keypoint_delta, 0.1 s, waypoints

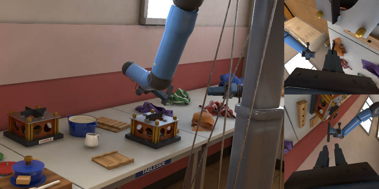R 371 388 1838, -99 7 -9, 3 -59 -81, 21. L 140 426 1808, 80 59 10, -49 54 68, 3. Base. Camera 613, 2 23 97, 100 -7 0

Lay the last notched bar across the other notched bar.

R500527499497443495507446506 L579520494539436496527438501 B500500500
